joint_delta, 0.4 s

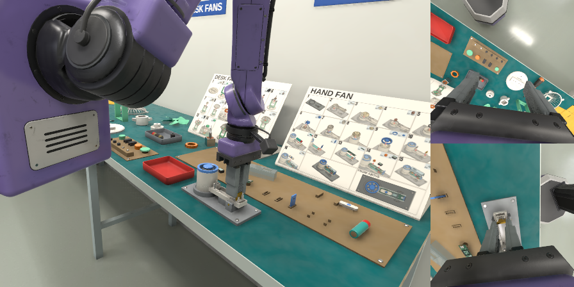R joints 157 17 -12 137 141 22 120, 339 -322 53, 0 0 -100, -93 38 0, 17. L joints 151 40 39 89 -13 -109 63, 510 280 330, 0 0 -100, 0 100 0, 94. Torso joints 697. Base. Camera -196 -498 342, 87 38 -31, 42 -90 6

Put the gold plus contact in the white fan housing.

R491502500494499496501491 L499499500499500500500500 B500500500
